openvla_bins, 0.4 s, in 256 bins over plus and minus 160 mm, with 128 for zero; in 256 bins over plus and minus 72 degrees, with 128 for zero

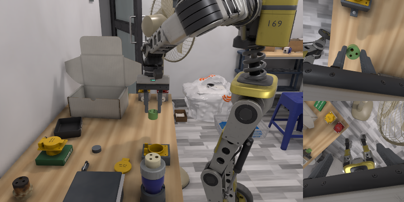R 134 -443 1067, 0 92 39, 48 -35 80, 110. L 5 30 822, -1 98 20, -100 -2 6, 34. Base. Camera 449, 0 -92 -39

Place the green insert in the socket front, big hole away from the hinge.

128 128 128 128 128 128 255 131 147 84 127 89 111 67 128 128 128
